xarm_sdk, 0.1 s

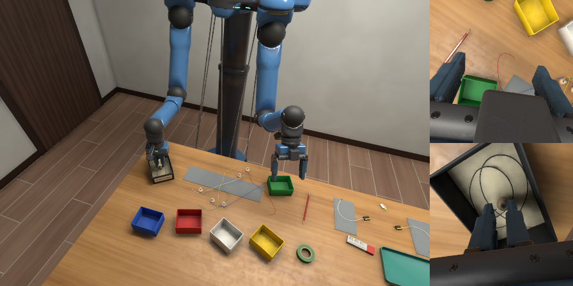R 538 -102 47, 1 0 -100, 45 -89 0, 17. L 506 457 222, 39 23 -89, 48 -88 -1, 94. Camera 1126 418 909, -67 -28 -69, -41 91 3
right.set_servo_cartesian([538.1, -101.6, 47.4, 179.8, -0.7, 26.6])
right.set_gripper_position(157)
left.set_servo_cartesian([505.6, 457.0, 221.5, -179.3, -26.9, 28.4])
left.set_gripper_position(850)

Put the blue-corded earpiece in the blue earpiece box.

right.set_servo_cartesian([538.1, -100.6, 85.1, 178.9, -2.6, 37.7])
left.set_servo_cartesian([505.5, 457.0, 221.6, -179.3, -27.0, 28.4])
